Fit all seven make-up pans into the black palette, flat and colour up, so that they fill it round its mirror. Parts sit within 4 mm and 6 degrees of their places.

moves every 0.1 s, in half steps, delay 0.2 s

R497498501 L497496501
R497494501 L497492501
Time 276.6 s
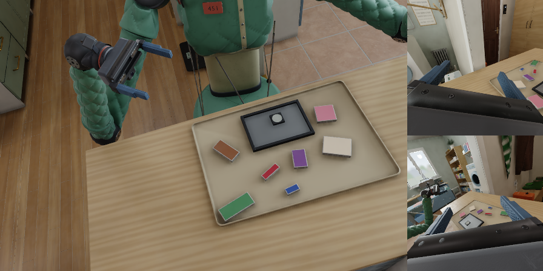C557 R454640382590507458457510410110e364752427 L618650392481507402409536520110e658748512

R497482503e504488501 L499482504e501484498
R497468503e503472503 L499466504e498470499
R499452504e502458501 L499450504e501454498
R499444504e500450494 L497442503e506446494
R497442501e503450492 L497442501e506444494
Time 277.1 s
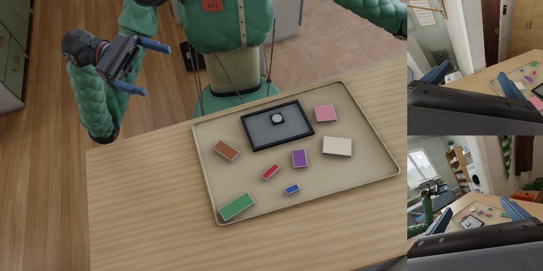C557 R454636382590507458457510410110e364749427 L618645392481507402409536520110e659745512

R497448501e503454497 L497448501e503450497
R497454501e504460501 L497454501e501456498
R497452503e502458501 L497452503e501454498
R497452503e502458501 L499450504e501454498
R497454503e501460503 L499452504e501456498
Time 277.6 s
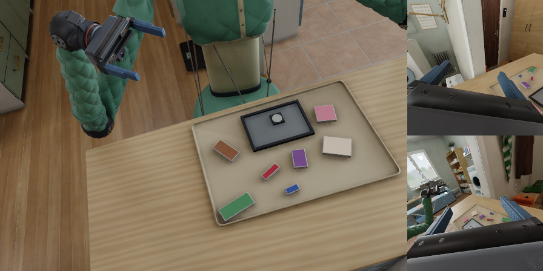C557 R454623382590507458457510410110e364736425 L618632392481507402409536520110e660732511

R497456503e503460503 L497454501e500456500
R497458501e505462504 L497456501e497458501
R497464501e505468510 L497464503e492464504
R499476504e505482510 L499476504e494478504
R499492504
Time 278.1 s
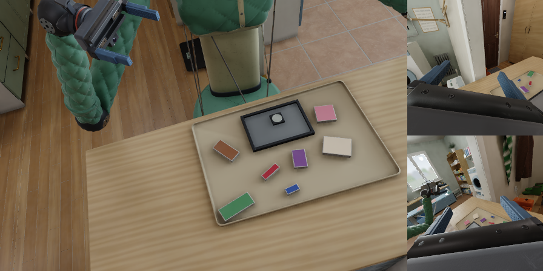C557 R454612382590507458457510410110e364725426 L618621392481507402409536520110e659721511

hold
hold
hold
hold
R505504498505504504483
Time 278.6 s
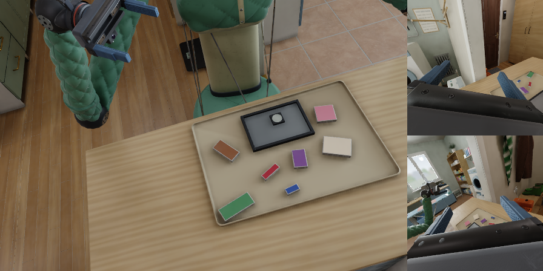C557 R455610382590507458457510410110e365722427 L618620392481507402409536520110e658718512

R519514488509510510465
R542528471514514516500
R560542458517516519469
R571552449518518521500
R571554451518518521491e532472452
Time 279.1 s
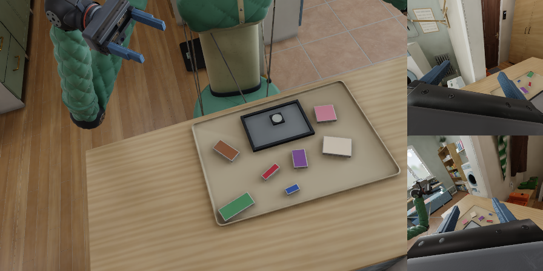C557 R461615378586518452450513414065e363719424 L618620392481507402409536520110e658718512

R565548455518518521500
R553538464519518519500
R537526475515514516500
R520516486509510512500
R506506496504506506500
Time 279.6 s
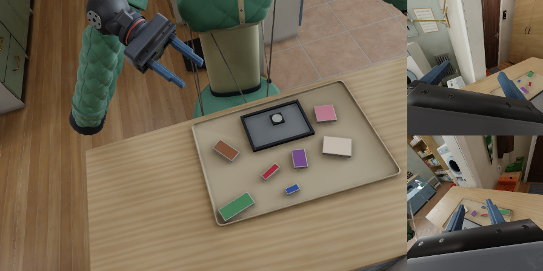C557 R478627366573540445435515426049e370710413 L618620392481507402409536520110e659718512

hold
hold
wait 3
R497494503
hold
hold
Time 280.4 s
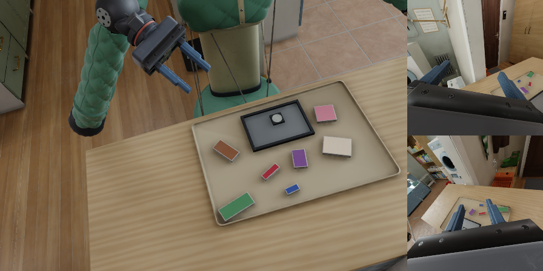C557 R480629365569545443432515428049e372707409 L618620392481507402409536520110e659718512

hold
Re489492502
Re457470506
Re433448510
Re426440512
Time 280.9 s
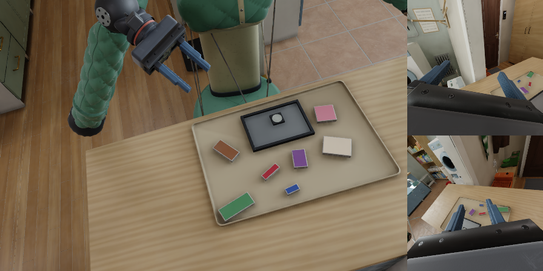C557 R480629365569545444432515428049e371706409 L618620392481507402409536520110e659718512

Re429438513
Re436436513
Re440436514
Re444434514
Re446432515
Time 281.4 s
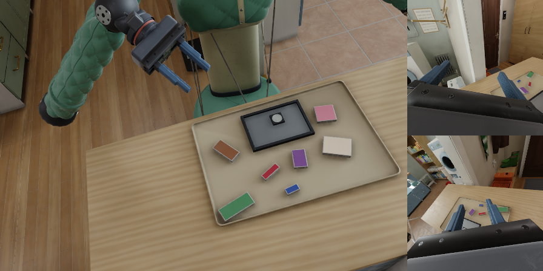C557 R479629365569545443432515429049e353691412 L618620392481507402409536520110e658718512

Re452434515
Re454434515
Re460434516
Re465436515
Re469436514
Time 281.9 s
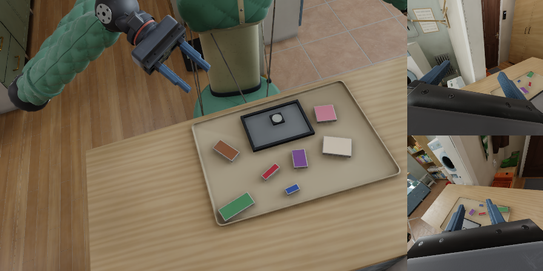C557 R479629365569545443432515429049e339673415 L618620392481507402409536520110e658718512

Re469438514
Re474438514
Re478440513
Re483442513
hold
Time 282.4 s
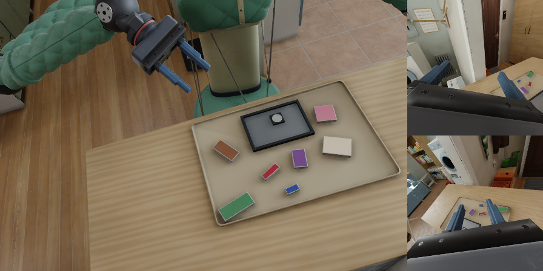C557 R479629365569545443432515428049e330656420 L618620392481507402409536520110e659718512

hold
hold
hold
hold
R504508499503502503500 L497496503
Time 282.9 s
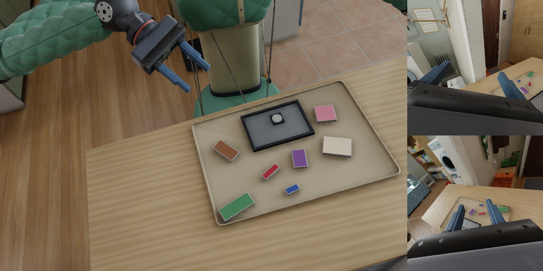C557 R479629365569545443432515428049e327649422 L618620392481507402409536520110e658718512

R515522493506506506500
R532544482509508510500
R544562471510510512500e559514443
R553576466512512515500e565518436
R555578465512512515500e572520437
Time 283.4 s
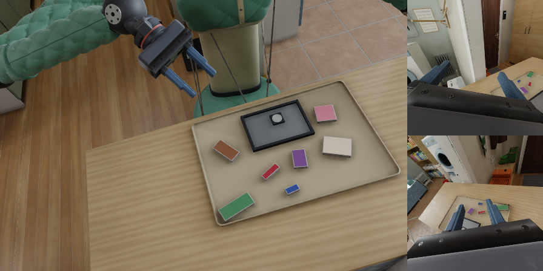C557 R483633363566550443429515431049e331650417 L618620392481507402409536520110e658718512

R555578465512512513500e575524440
R555576467512512513500e578526443
R555580465512512513500e579524446
R555576465512512515500
R553576464512512515500
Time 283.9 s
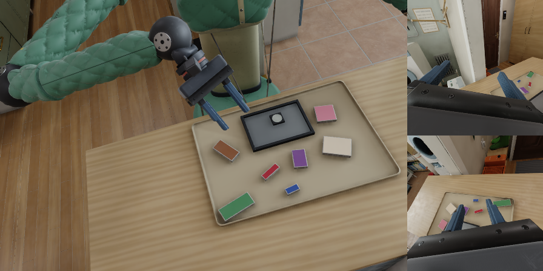C557 R497654353553563443421513440049e349655402 L618620392481507402409536520110e658718512

R555578465512514515500
R553580466512514513500
R555580467512512513500
R552578468512512513500e584524467
R550580467512512513500e584518468
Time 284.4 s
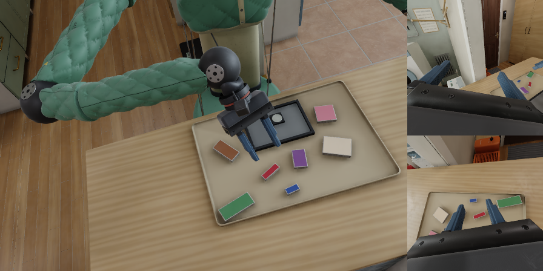C557 R512675343538575446413508451049e370660390 L618620392481507402409536520110e658718512

R542572473510512514500
R531562479510510512500
R517542489509508510500
R506528496506506506500
R500510500
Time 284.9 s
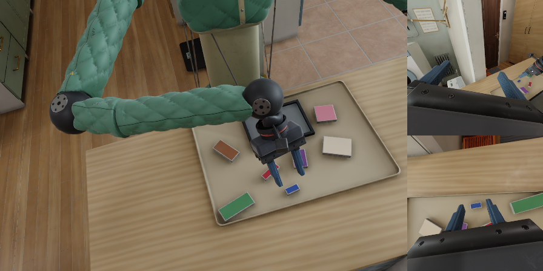C557 R524693336524584451409502460049e388665383 L618620392481507402409536520110e659718512

R499502502
R499498502500502500500
hold
R499496502500500500500
R499500502
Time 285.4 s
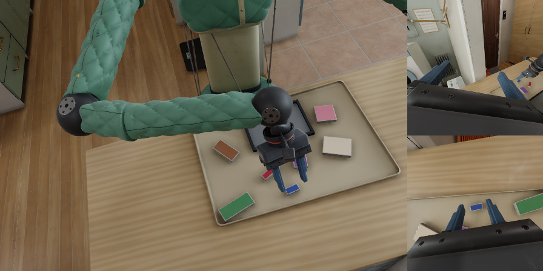C557 R526699335519586453407500463049e392666383 L618620392481507402409536520110e659718512

R500520500
R502542501
R500544500
R500526500
R497510501
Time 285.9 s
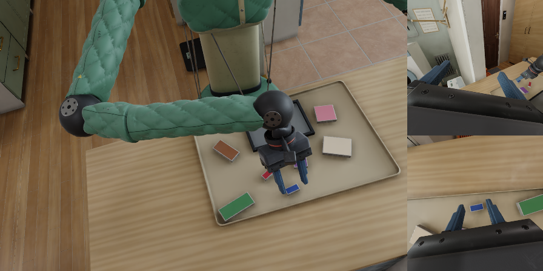C557 R526702334519586453407500463049e392668383 L618620392481507402409536520110e659718512

hold
hold
R497496501500500500482
R497498501
hold
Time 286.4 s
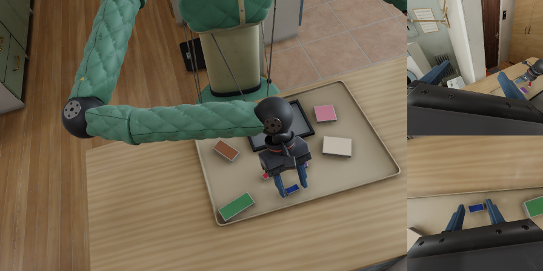C557 R526708334519586453407500463049e392670384 L618620392481507402409536520110e659718512

hold
hold
R497498501500500500495
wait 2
R497488508
R498476518499502502500
R496464545500504500500
R494460575500506500500
